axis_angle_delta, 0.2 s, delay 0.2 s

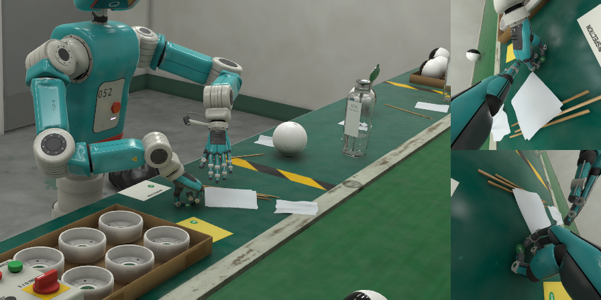R 362 -50 -1, -2 4 -100, 58 82 2, 5, tips 11 19 72, 12 40 73, 4 29 45, -7 27 40, -14 26 36. L 361 42 58, -6 15 -99, -58 80 15, 19, tips 36 -69 49, 18 -94 64, 3 -101 68, -12 -95 64, -26 -82 56. Camera 1203 -1303 630, -49 81 -31, 84 54 7

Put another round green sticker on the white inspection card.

right position: 0.0 0.0 0.2; rotation: -0.79 0.60 -0.10 0.1; gripper: 0.0; thumb: 0.1 0.5 -0.1; index: 0.1 -0.5 -0.2; middle: 0.0 0.0 -0.1; ring: 0.0 0.0 0.0; little: 0.0 0.0 -0.1
left position: 0.0 0.0 0.0; gripper: 1.9; thumb: 0.0 0.0 0.0; index: 0.0 0.0 0.0; middle: 0.0 0.0 0.0; ring: 0.0 0.0 0.0; little: 0.0 0.0 0.0
